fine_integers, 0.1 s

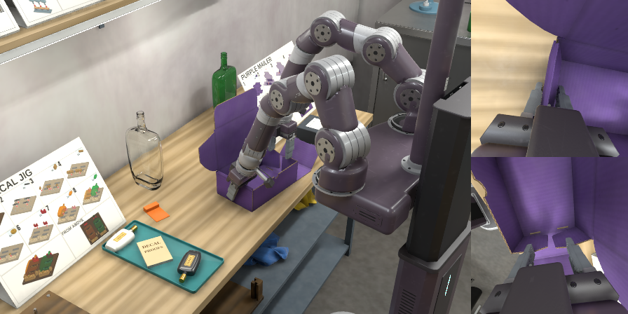R 469 -112 873, 2 0 -100, 100 -1 2, 65. L 477 112 813, 37 -1 -93, -1 -100 1, 30. Base. Camera -522 1204 1882, 57 -63 -53, -74 -67 -1
46942,-11216,87310,22214,21972,189,6493,47657,11200,81257,30778,-60,5928,3010,0,0,0

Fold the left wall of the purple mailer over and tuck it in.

46811,-11234,86275,22280,22089,72,6554,47684,11415,81043,30838,-84,6006,14,-10,7,1
